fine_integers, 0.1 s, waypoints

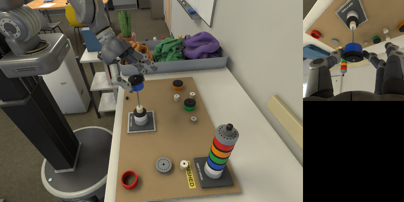R 493 -220 248, 43 -27 -86, 60 80 5, 50, tips 0 -38 176, 30 99 175, 0 35 178, -30 95 176. Base. Camera 520 -766 626, 4 75 -67, 99 -10 -5
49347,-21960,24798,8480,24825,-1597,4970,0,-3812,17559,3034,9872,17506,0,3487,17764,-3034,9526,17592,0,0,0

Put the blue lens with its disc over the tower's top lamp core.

49327,-21996,21469,8578,24771,-1582,3584,0,-2397,17253,3034,9911,17486,0,1391,17241,-3034,9533,17586,-111,0,0
